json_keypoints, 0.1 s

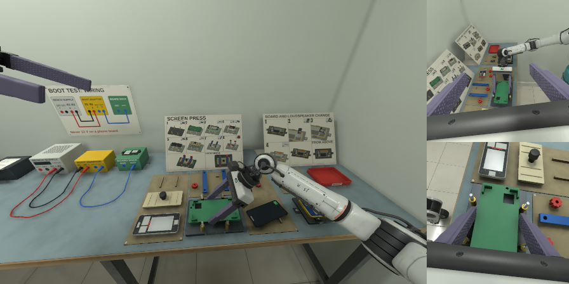R 501 -52 43, 4 65 -76, 100 -6 1, 87. L 463 217 471, 12 -92 -38, -99 -14 3, 128. Base. Camera 160 -12 506, 87 -12 -48, -13 -99 0
{"right": {"points": [496.0, -130.1, 133.8, 447.7, -49.0, 42.3, 554.9, -55.5, 42.9]}, "left": {"points": [449.1, 326.6, 517.1, 389.7, 206.4, 473.5, 536.2, 226.9, 468.5]}, "base": [0.0, 0.0, 0.000]}

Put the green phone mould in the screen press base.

{"right": {"points": [495.5, -129.8, 129.3, 450.0, -48.9, 37.8, 551.4, -55.0, 38.3]}, "left": {"points": [449.0, 326.6, 517.2, 389.6, 206.5, 473.5, 536.1, 227.0, 468.6]}}
